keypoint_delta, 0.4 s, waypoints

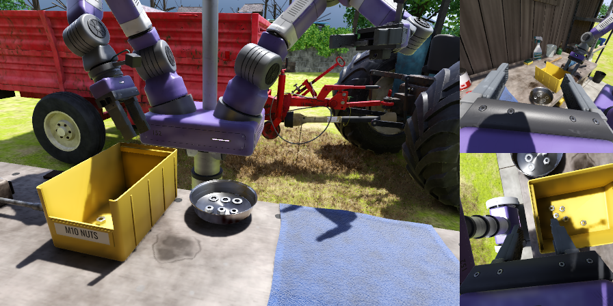R -211 195 610, 43 89 -14, -24 -3 -97, 50. L 264 -15 626, -84 7 -54, -53 9 84, 94. Camera 355, 1 37 93, 100 -3 0

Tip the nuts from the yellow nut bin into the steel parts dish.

R532566490 L500500499
